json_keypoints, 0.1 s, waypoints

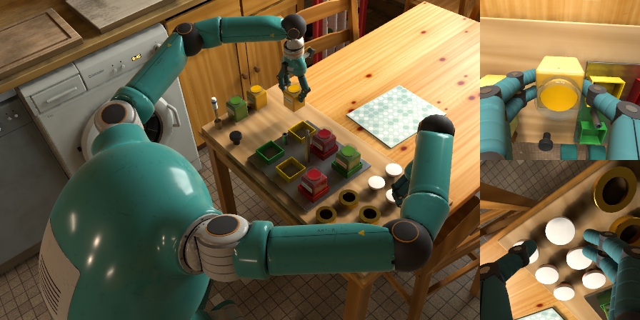R 601 -321 821, 0 0 -100, -87 50 0, 57, tips 0 -38 146, 12 36 146, -12 36 146. L 639 180 851, 0 1 -100, -1 -100 -1, 46, tips 0 31 145, 12 -32 146, -12 -32 147. Base. Camera -91 -668 1747, 35 60 -73, 79 -60 -11
{"right": {"points": [600.8, -321.3, 940.7, 633.9, -340.8, 820.6, 567.2, -302.1, 820.7], "thumb": [0.0, -37.9, 145.6], "index": [11.5, 36.3, 146.5], "middle": [-11.5, 36.3, 146.5]}, "left": {"points": [639.4, 178.5, 971.4, 638.8, 146.8, 851.0, 639.2, 212.9, 851.8], "thumb": [0.0, 31.2, 145.3], "index": [11.5, -32.0, 146.4], "middle": [-11.5, -32.0, 146.7]}, "base": [0.0, 0.0, 0.000]}

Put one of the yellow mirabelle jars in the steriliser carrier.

{"right": {"points": [600.1, -321.1, 940.9, 633.2, -340.7, 820.9, 566.9, -301.2, 821.0], "thumb": [0.0, -37.7, 145.3], "index": [11.5, 36.6, 146.5], "middle": [-11.5, 36.6, 146.5]}, "left": {"points": [565.9, 111.6, 993.7, 564.7, 87.5, 873.4, 565.0, 139.1, 874.1], "thumb": [0.0, 9.2, 138.4], "index": [11.5, -13.5, 142.3], "middle": [-11.5, -13.4, 142.5]}, "base": [0.3, 0.0, 0.000]}
